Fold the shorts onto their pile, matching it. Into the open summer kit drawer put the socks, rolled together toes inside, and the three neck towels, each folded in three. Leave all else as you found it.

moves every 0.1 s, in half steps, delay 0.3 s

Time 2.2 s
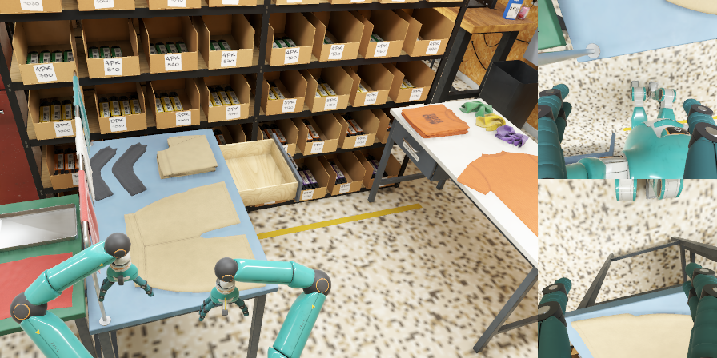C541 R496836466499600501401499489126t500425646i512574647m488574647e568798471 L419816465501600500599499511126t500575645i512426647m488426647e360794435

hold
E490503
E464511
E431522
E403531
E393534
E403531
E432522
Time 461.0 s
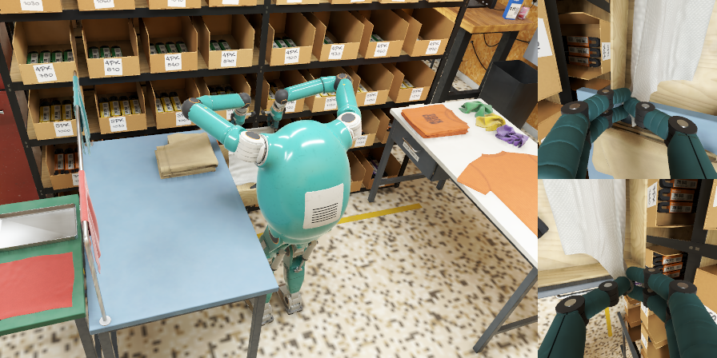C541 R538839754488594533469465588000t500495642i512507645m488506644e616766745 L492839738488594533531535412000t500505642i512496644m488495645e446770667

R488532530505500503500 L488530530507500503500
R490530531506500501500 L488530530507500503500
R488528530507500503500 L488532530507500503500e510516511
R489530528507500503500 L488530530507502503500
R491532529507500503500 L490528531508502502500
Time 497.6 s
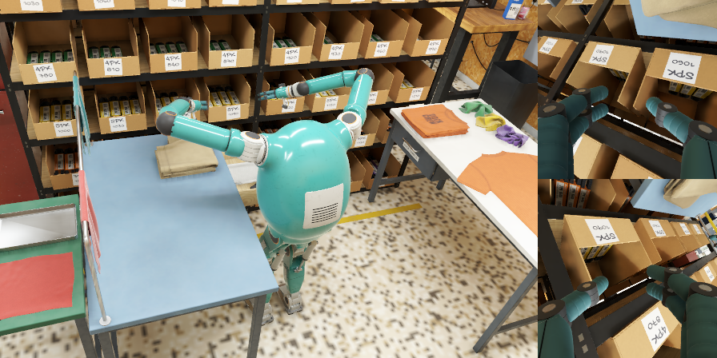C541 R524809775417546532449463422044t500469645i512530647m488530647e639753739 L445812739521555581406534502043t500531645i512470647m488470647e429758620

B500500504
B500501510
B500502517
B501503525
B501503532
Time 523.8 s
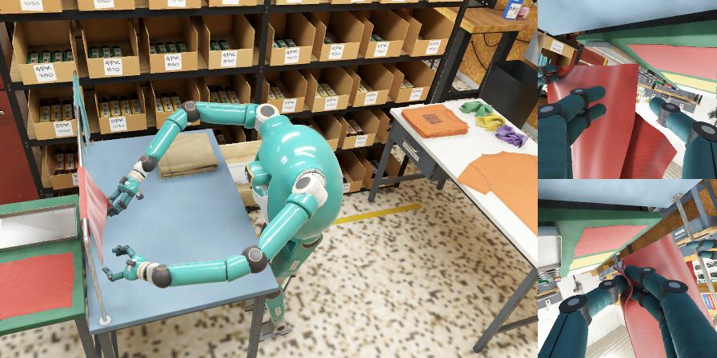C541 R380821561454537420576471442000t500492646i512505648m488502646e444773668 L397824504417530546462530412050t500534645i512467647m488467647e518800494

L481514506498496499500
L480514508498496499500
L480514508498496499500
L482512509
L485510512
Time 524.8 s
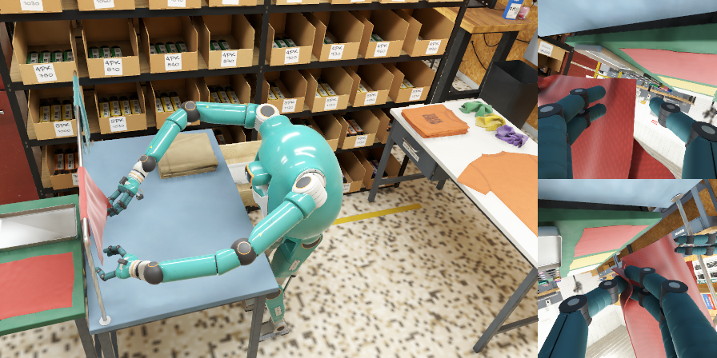C541 R380821561454537420576471442000t500492646i512505648m488502646e444773668 L387831509415532542466528410050t500534645i512467647m488467647e508802504

hold
L497502503
hold
hold
hold
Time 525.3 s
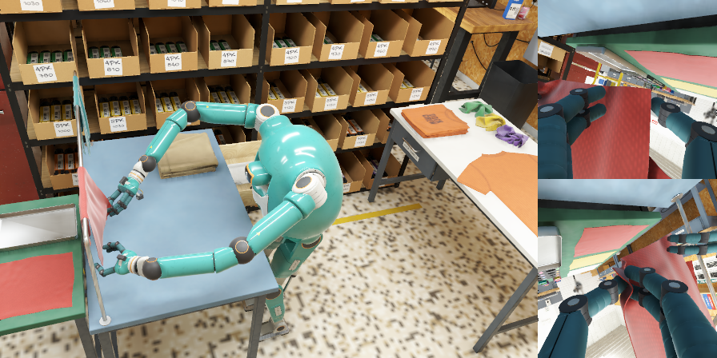C541 R380821561454537420576471442000t500492646i512505648m488502646e444773668 L385832513415532542466528410050t500534645i512467647m488467647e507803506

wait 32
L501500504
L500498506
L499498508500498500500
L497498508
hold
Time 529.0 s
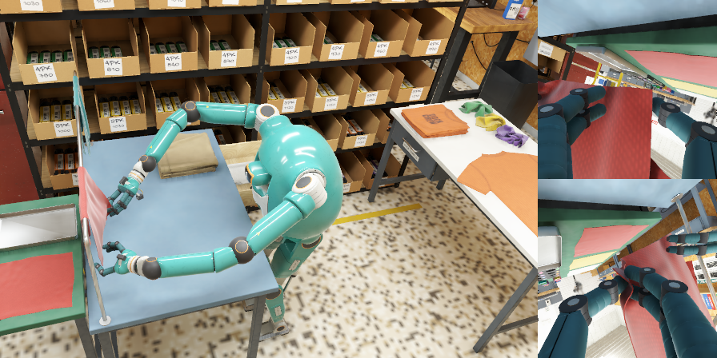C541 R380821561454537420576471442000t500492646i512505648m488502646e444773668 L385832514415532542466528410050t500534645i512467647m488467647e507803506

hold
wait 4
L502500501t500497500i500503500m500503500
L503500499t500495500i500505500m500505500
L503500497i500505500
L503500497497500501500t500495500i500505500m500505500
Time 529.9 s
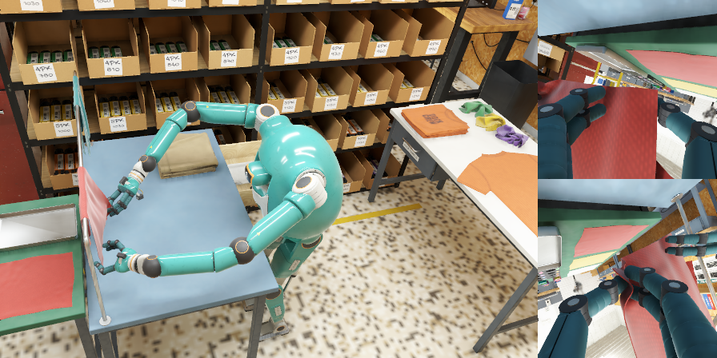C541 R380821561454537420576471442000t500492646i512505648m488502646e444773668 L385832515415532541467528410049t500534646i512467647m488468647e507803505

Lt500495500i500505500m500505500
L503502499t500495500i500505500m500505500
L503500499t500495500i500505500m500505500
L501500496t500495500i500505500m500505500
L501500496t500495500i500505500m500505500
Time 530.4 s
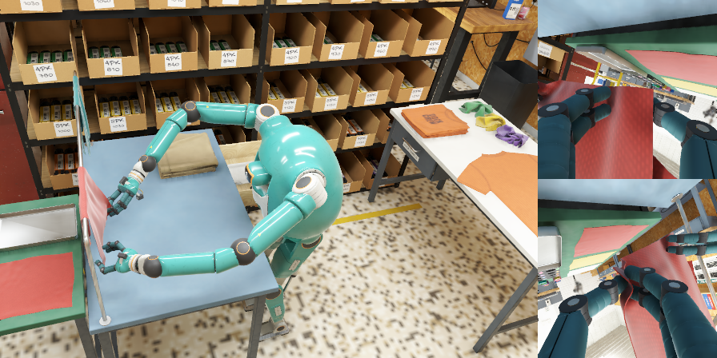C541 R380821561454537420576471442000t500492646i512505648m488502646e444773668 L386832515414532541467527410034t500526646i512475647m488475647e508803504

Lt500495500i500505500m500505500
L502500501t500495500i500505500m500505500
Lt500495500i500505500m500505500
Lt500495500i500505500m500505500
Lt500495500i500505500m500505500
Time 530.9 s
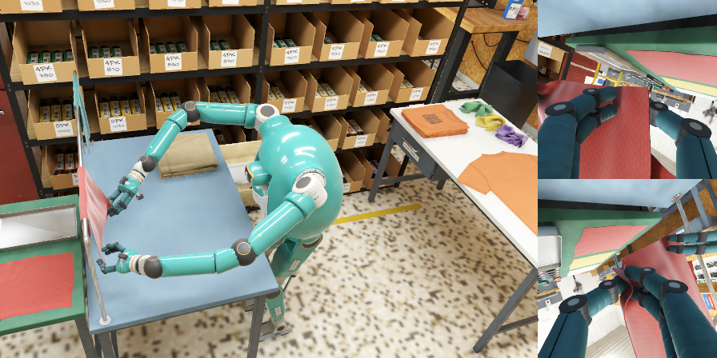C541 R380821561454537420576471442000t500492646i512505648m488502646e444773668 L386831514414532541467527410020t500519646i512482647m488482647e509803504

Lt500495500i500505500m500505500
Lt500495500i500505500m500505500
Lt500495500i500505500m500505500
Lt500495500i500505500m500505500
Lt500495500i500506500m500505500
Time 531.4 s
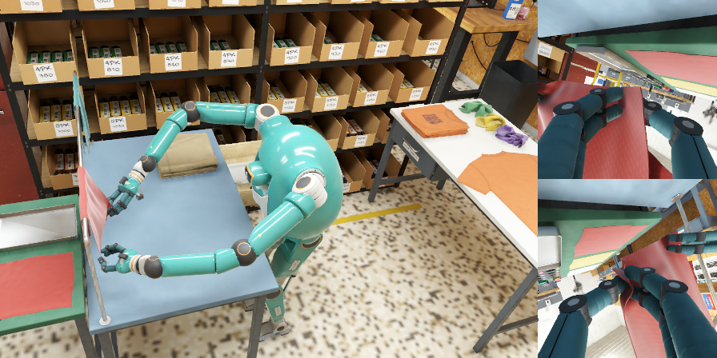C541 R380821561454537420576471442000t500492646i512505648m488502646e444773668 L386832514414532541467527410006t500512646i512488647m488489647e509803504

Lt500495500i500506500m500505500
Lt500495500i500506500m500506500
Lt500494499i500507499m500507499
Lt500493497i500506497m500506497
Lt500482491i500515493m500515493
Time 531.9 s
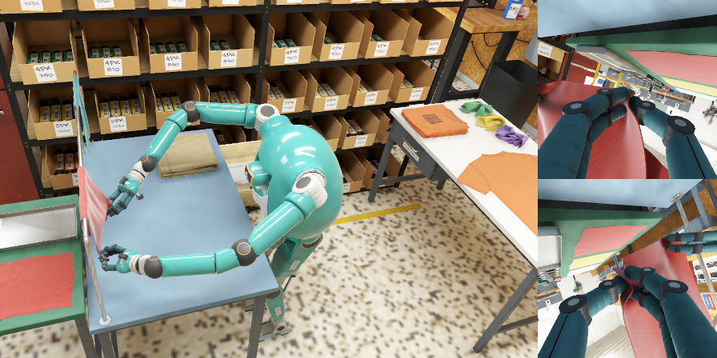C541 R380821561454537420576471442000t500492646i512505648m488502646e444773668 L386832514414532541467527410000t500507647i512494648m488493648e509803504

Lt500473484i500522488m500522488
Lt500471482i500524487m500524487
hold
Li500520488
Lt500474483
hold
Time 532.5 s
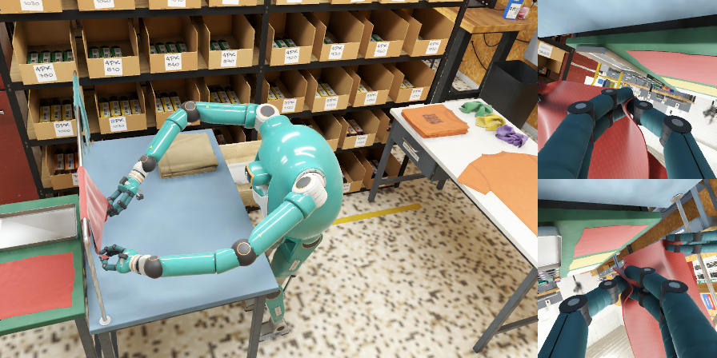C541 R380821561454537420576471442000t500492646i512505648m488502646e444773668 L386832514414532541467527410000t500504646i512499646m488494648e509803504

hold
Li500519489
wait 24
R517498506501502498500 L528486504502500494500e531478460
R534498512502502494500 L556472509501498490500
R544496513502502494500 L574464513502496488500
R544500513503500492500 L574466518505496487500
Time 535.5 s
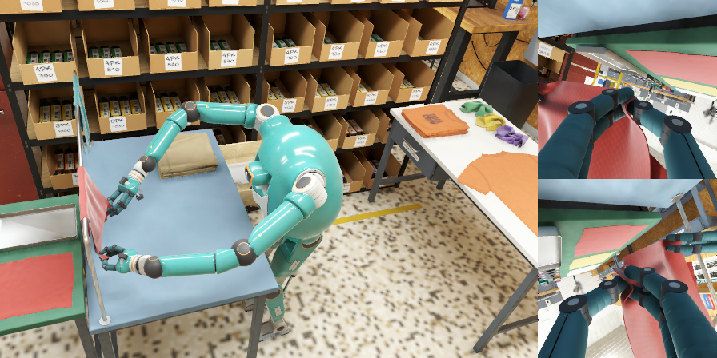C541 R381821561454538420576470442000t500492646i512505649m488502646e444773669 L388831515415533541467528410000t500504646i512499646m488494648e511801501

R542500515503500492500 L573466515505496487500
R542492515503500492500 L571462514505498487500e551408458
R546474514503500491500 L565454514505500487500e544412471
R548450515504500489500 L555440511505500487500
R545436516502498488500 L551434512507502487500
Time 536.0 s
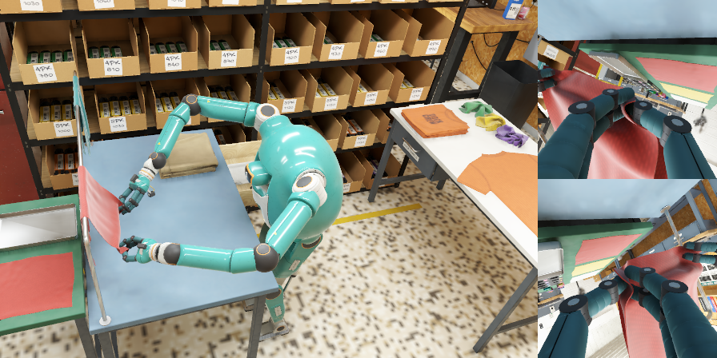C541 R393820565456542421573467441000t500492646i512505649m488502646e445768676 L407821519418542539474533409000t500504645i512500646m488494647e528782484

R548438515502498488500 L551436512507502487500
R548438515502498488500 L549436511506502489500
R546436514502498488500 L547432512506502489500
R542434515503498491500 L545430511503502491500e537454496
R540432512503498492500 L541428510503502492500e534454499
